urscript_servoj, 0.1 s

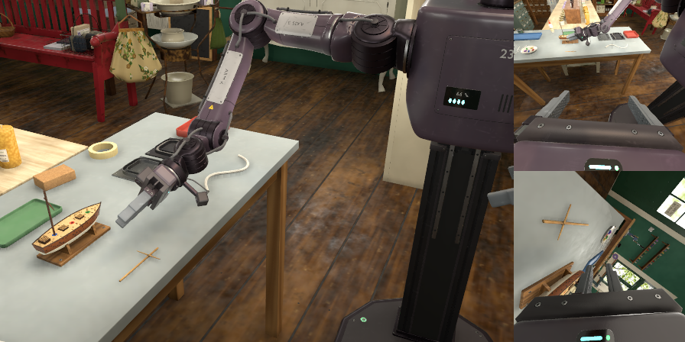R joints 59 100 -109 96 32 -9 -36, 488 -613 93, 93 -23 -30, 38 55 74, 24. L joints 82 62 -70 118 -56 41 -123, 398 52 273, -19 -82 -55, -96 26 -5, 110. Torso joints 686. Camera 1141 -47 642, -81 -34 -47, -39 92 0
servoj([1.0358, 1.7409, -1.9070, 1.6807, 0.5632, -0.1601, -0.6267]) # right
rq_move(200) # right
servoj([1.4368, 1.0870, -1.2209, 2.0536, -0.9820, 0.7165, -2.1445]) # left
rq_move(0) # left
set_torso([0.686])

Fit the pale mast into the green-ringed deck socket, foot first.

servoj([1.0013, 1.7602, -1.8549, 1.7119, 0.4851, -0.1255, -0.8876]) # right
